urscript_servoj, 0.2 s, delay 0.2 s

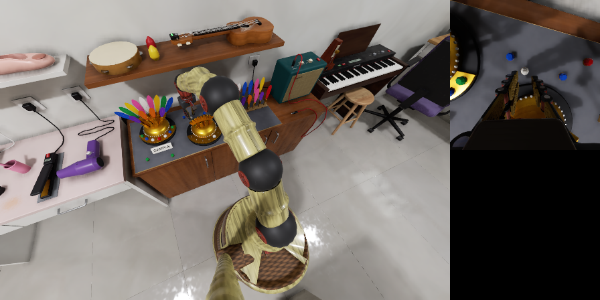R joints -14 38 19 64 -2 47 -7, 795 184 70, 20 2 -98, 37 -93 6, 28. Torso joints 33. Base. Camera 44 174 808, 49 -15 -86, -29 -96 0
servoj([-0.2451, 0.6662, 0.3361, 1.1123, -0.0391, 0.8179, -0.1179])
rq_move(201)
set_torso([0.033])
set_base([0.000, 0.000, 0.0000])

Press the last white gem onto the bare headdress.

servoj([-0.2441, 0.7309, 0.3127, 1.0486, -0.0337, 0.8567, -0.0963])
set_base([0.000, 0.000, 0.0001])
